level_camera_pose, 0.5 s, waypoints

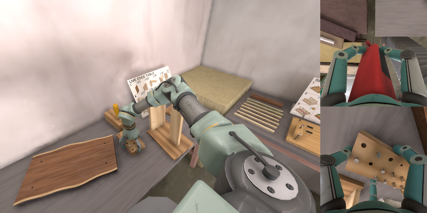R -157 658 483, 0 100 0, -69 0 72, 97, tips 0 -56 147, 49 27 146, -50 27 146. L -559 266 -127, 0 100 0, 28 0 96, 39, tips 0 25 145, 22 -15 146, -28 -12 145. Base. Head -44 38. Camera 1545, 0 61 79, 100 0 0
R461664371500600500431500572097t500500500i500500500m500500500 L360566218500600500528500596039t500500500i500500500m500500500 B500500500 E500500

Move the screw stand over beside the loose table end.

R461662371500600500431500572082t500527497i461482490m539481491 L360566218500600500528500596025t499468480i461523470m545525466
